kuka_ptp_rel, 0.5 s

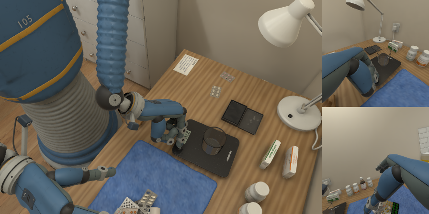R joints 128 21 0 121 -21 68 38, 756 -297 230, 63 53 -57, 77 -51 37, 154, tips 26 -17 196, 37 167 199, 7 168 200, -22 168 194. L joints 107 -13 37 81 79 66 -3, 777 -10 56, 43 -16 -89, -36 -93 0, 0, tips 37 -70 129, 32 -76 198, 10 -70 120, -18 -64 107. Torso joints 249. Camera 923 -336 809, -31 47 -83, 85 53 -2

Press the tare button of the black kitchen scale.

R: PTP_REL {A1 -0.02, A2 -0.02, A3 0.02, A4 -0.11, A5 0.02, A6 -0.12, A7 0.03}
L: PTP_REL {A1 -2.26, A2 0.53, A3 0.71, A4 -1.23, A5 -1.90, A6 0.93, A7 0.00}
L: SET_index({index_x -0.5, index_y -2.3, index_z 1.3})
